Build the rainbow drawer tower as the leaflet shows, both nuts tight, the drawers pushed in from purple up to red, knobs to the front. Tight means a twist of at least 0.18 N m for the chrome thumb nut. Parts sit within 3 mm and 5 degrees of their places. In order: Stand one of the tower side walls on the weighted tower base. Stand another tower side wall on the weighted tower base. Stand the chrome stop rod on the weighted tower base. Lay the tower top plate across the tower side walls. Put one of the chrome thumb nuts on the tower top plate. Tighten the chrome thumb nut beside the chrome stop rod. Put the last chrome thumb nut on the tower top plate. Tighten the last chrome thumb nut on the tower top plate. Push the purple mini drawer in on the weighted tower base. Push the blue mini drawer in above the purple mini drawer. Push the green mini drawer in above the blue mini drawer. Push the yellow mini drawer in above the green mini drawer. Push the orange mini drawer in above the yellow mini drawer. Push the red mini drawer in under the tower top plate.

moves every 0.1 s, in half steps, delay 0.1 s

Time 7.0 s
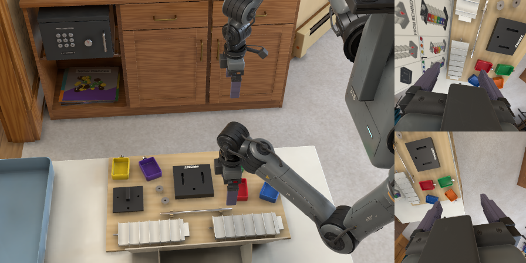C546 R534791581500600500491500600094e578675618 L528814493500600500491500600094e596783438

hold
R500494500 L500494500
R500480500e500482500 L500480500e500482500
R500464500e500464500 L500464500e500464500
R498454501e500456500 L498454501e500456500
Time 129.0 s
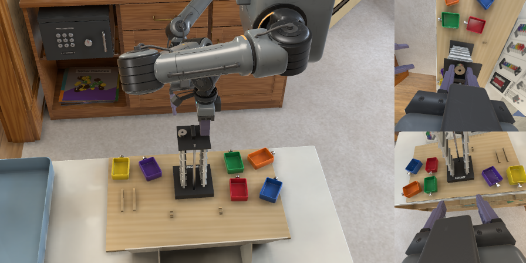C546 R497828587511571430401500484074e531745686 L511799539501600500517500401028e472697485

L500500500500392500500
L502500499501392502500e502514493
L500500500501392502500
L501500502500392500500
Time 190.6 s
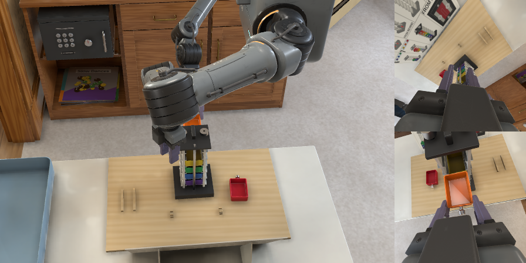C546 R499818570506577436400500491057e527749681 L485793506500600500437500578032e491682445

R503500495
hold
hold
hold
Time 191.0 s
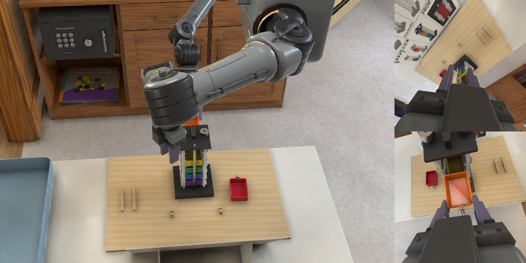C546 R500818569506577436400500491057e526749680 L485793506500600500437500578032e491682445

hold
R501500489
R501500481499500498500
R501500475
R502500470
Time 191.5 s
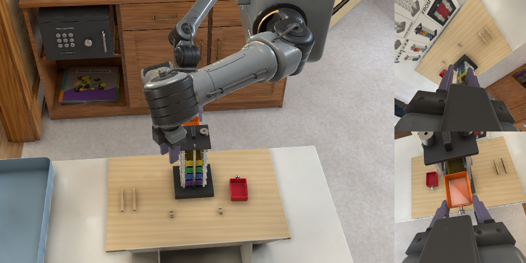C546 R500818566506576436400501491057e526752678 L485793506500600500437500578032e491682445

R503500460
R504500453
R504500449
R506500453
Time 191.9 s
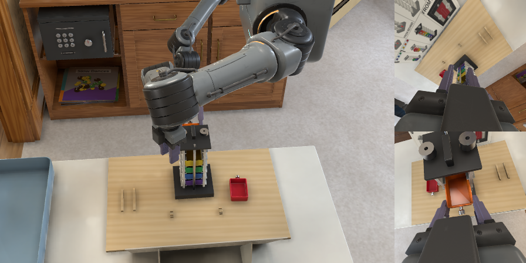C546 R500819557506576436400501491057e524757670 L485793506500600500437500578032e491682445

R505500472
R502500491
hold
hold
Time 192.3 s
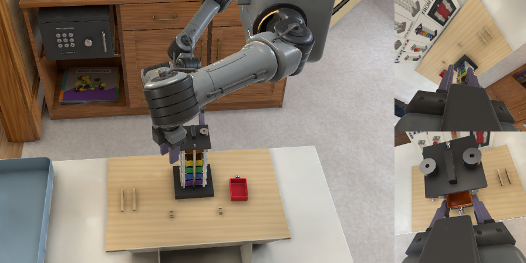C546 R501819552506577436400501491057e523759667 L485793506500600500437500578032e491682445

R500500500500498500511
R500500500
hold
hold
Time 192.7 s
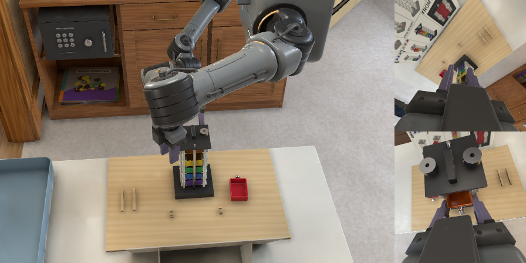C546 R501819552507577436400501490057e523759667 L485793506500600500437500578032e491682445

hold
hold
R499502504
R497510528
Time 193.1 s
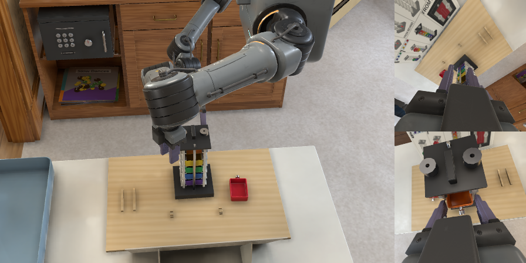C546 R501819552507576436400501490068e523759667 L485793506500600500437500578032e491682445

R494518547
R498514536
hold
R499500498
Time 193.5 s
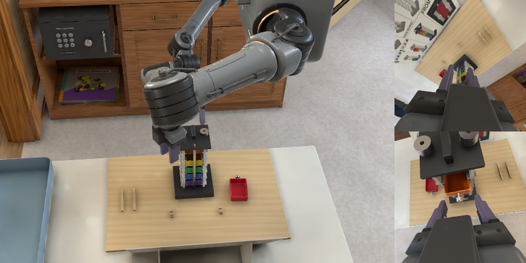C546 R501821559507576436400501490068e525756672 L485793506500600500437500578032e491682445

R498500501501500502466
hold
hold
hold
hold
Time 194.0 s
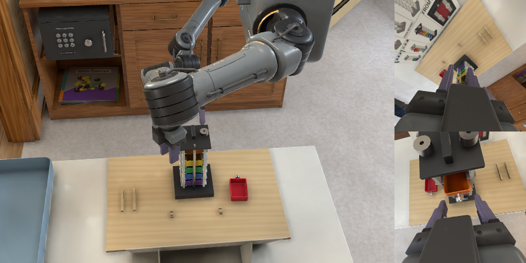C546 R500821559506577436400500490068e525756672 L485793506500600500437500578032e491682445

hold
hold
hold
hold
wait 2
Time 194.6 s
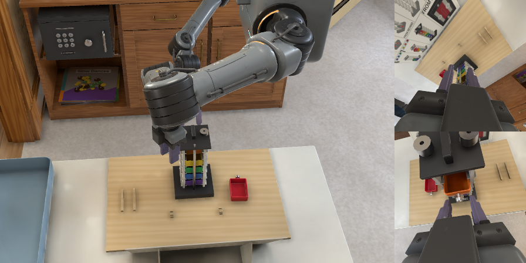C546 R500821559506577436400500490034e525756672 L485793506500600500437500578032e491682445

hold
R501500496
R502500477
R505500457
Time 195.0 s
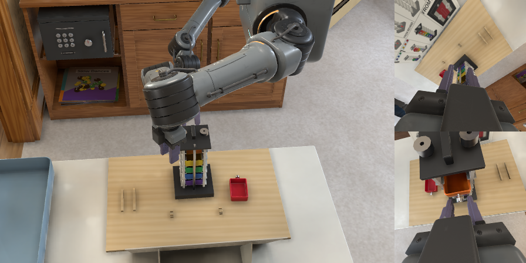C546 R500821557506577436400500490034e525757670 L485793506500600500437500578032e491682445

R504500462
R502500479
R502500491
hold
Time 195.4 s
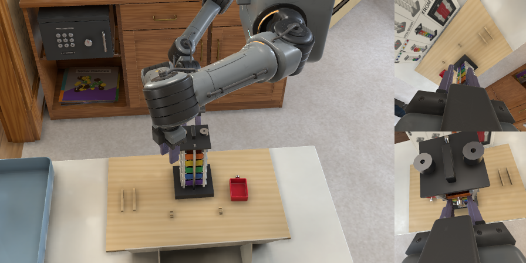C546 R501821551506577436400500490034e524760665 L485793506500600500437500578032e491682445

hold
hold
R506504544
R518512580500502500500
R552528567
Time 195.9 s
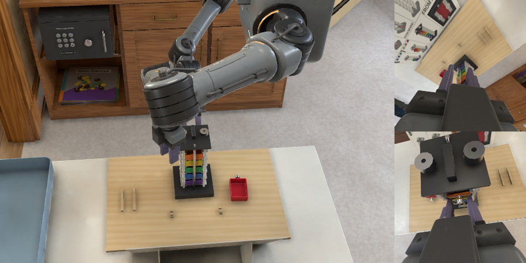C546 R502822557506577436400500491034e527756673 L485793505500600500437500578032e491682445

R583542523500504500500
R596546486500506500500
R591544469500506500540
R578538445e546530462
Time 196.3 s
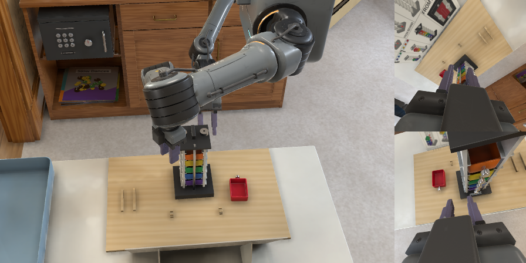C546 R517830561504577436400500493034e538756676 L485793506500600500437500578032e491682445

R569534427500504500500e537538446
R562532416
R559532419500504500500
R546538435
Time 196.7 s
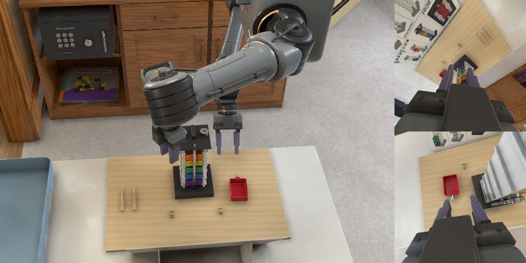C546 R535839544503577436400500496062e549766660 L485793506500600500437500578032e491682445

R533546455500502500500
R515534479
R505514495
R499504502
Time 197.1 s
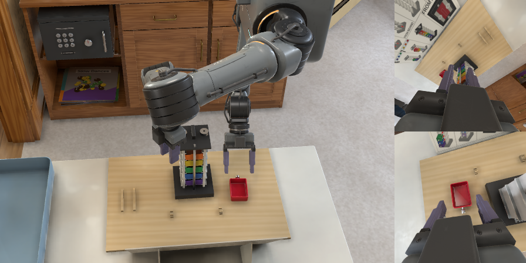C546 R541847535502577436400501498074e552769653 L485793506500600500437500578032e491681445

R500502500
hold
R500500500
hold
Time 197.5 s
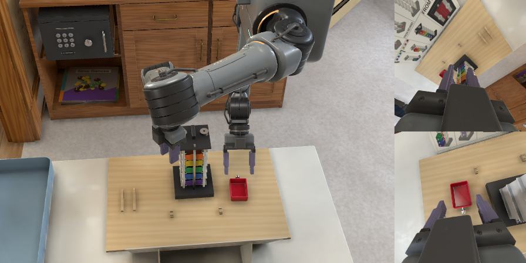C546 R541847536502577436400501498074e551769653 L485793506500600500437500578032e491682445

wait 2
R500532500501502502500
R498564499
R499560498
R498542501
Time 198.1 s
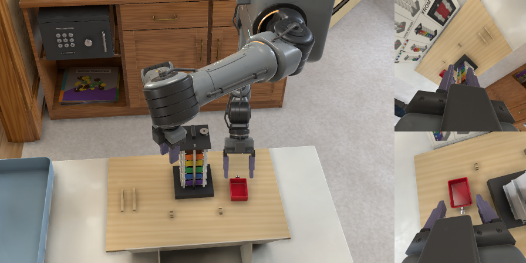C546 R541856535501577436400500499074e551770649 L485793506500600500437500578032e491682445

R501522502
hold
hold
R500498500500500500460
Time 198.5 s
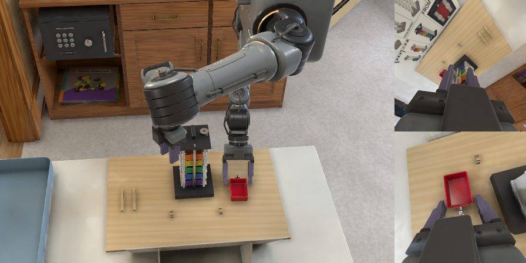C546 R541860536501577436400500499074e551771647 L485793506500600500437500578032e491682445

R500500500500500500460
R500500500500500500460
hold
R500500500500500500460
R500500500500500500460
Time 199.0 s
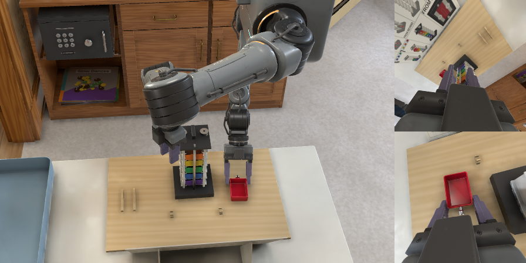C546 R541860535501577436400500499057e551771647 L485793506500600500437500578032e491682445

R500500500500500500490
R500500500500500500490
R500500500500500500490
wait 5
R495460512498498501500
R487424527496498499500
R474430555489498499500
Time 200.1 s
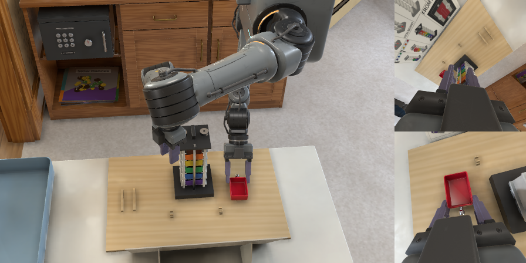C546 R540854537501576435400500498057e551768654 L485793505500600500437500578032e491682445

R464448572483498499500
R458456582483498499500
R457458583483498499500
R457458583481498499500
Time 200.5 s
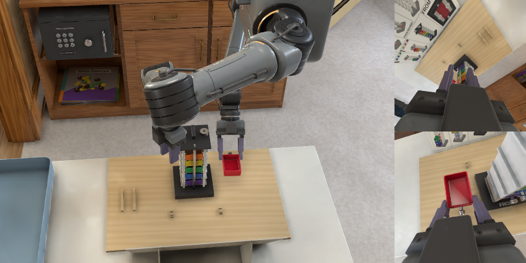C546 R532842553502568427400500497057e546759672 L485793506500600500437500578032e491682445

R457456583481496499500
R453452577481496499500
R448448566484498500500
R440442546500498500500
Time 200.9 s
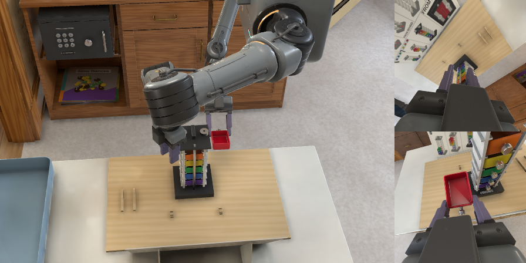C546 R522831571505558419400500494057e541746686 L485793506500600500437500578032e491682445

R434436523519496501500
R427434499528496503500
R429438484528498503500
R443448472523498502500
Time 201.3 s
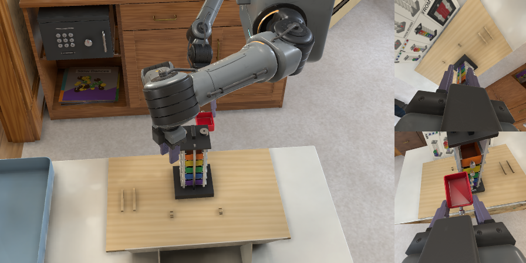C546 R509819575506567426400500492057e533741689 L485793506500600500437500578032e491682445

R457460471519498501500e441520467
R477478477
R492494488
R503500495500500500500
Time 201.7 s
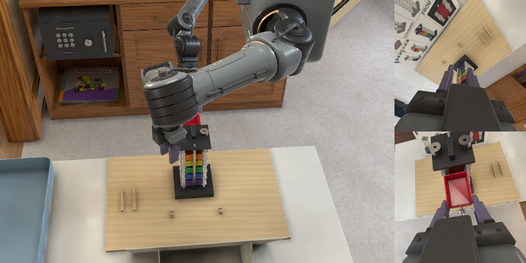C546 R499810569506576436400500491057e522745683 L485793506500600500437500578032e491682445

hold
hold
hold
hold
R500502492
